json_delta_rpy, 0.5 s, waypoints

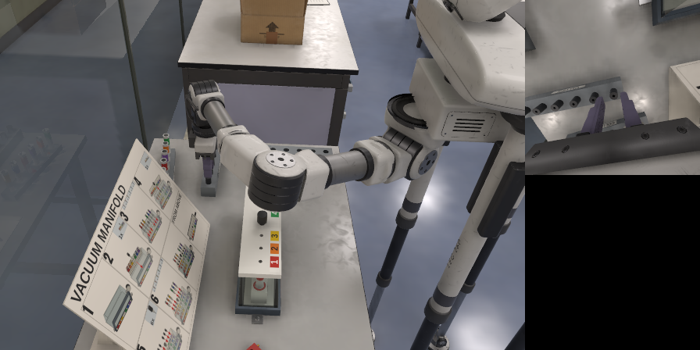R 704 -120 83, 0 0 -100, 0 100 0, 28. Base. Camera 559 793 827, 0 -77 -64, -100 -3 3

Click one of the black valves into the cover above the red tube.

{"arm": {"position": {"x": 3.2, "y": 0.8, "z": -29.3}, "rotation": {"roll": 0.0, "pitch": 0.0, "yaw": -0.5}}, "base": {"forward": -0.2, "left": 0.0, "turn_left": 0.0}}
